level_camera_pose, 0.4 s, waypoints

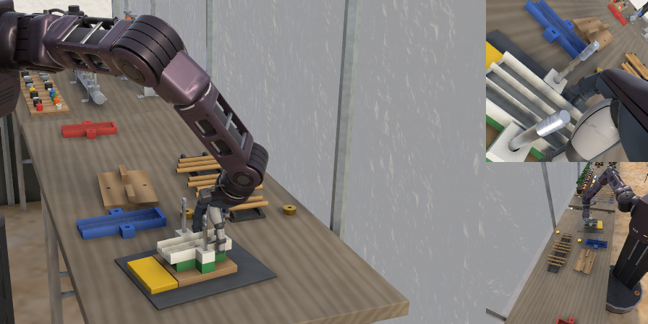R -49 620 1242, -3 100 -2, -52 0 86, 70, tips 12 -2 105, 20 81 106, 5 80 106, -9 34 55, -18 33 47. Base. Camera 676, 1 35 94, 100 -2 0
R488655560497600498448500586070t500500500i500500500m500500500r500500500l500500500 B500500500

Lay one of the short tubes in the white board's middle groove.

R488649560497600498448500586070m500501500l500500502
